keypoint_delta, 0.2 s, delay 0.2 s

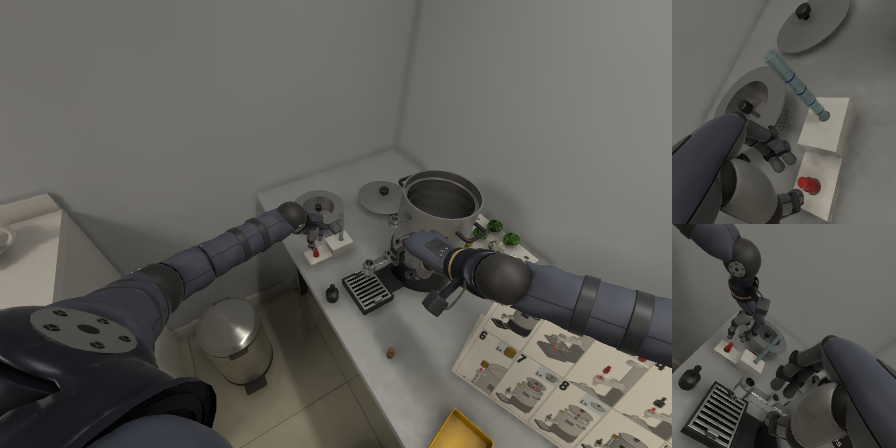R 144 513 379, -16 94 29, -49 -33 81, 20, tips 15 29 124, 24 64 125, 6 65 126, -10 40 66, -22 39 60. L -63 683 596, 0 100 0, -26 -1 -96, 24, tips 15 -27 125, 24 -66 126, 7 -66 125, -10 -40 66, -22 -39 60. Base. Camera 762, 0 71 70, 100 0 0

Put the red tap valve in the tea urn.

R500500500t500500500i500500500m500500500r500500500l500500500 L500505500500500500500499500t500500500i500500499m500500500r500500500l500500500 B500500500
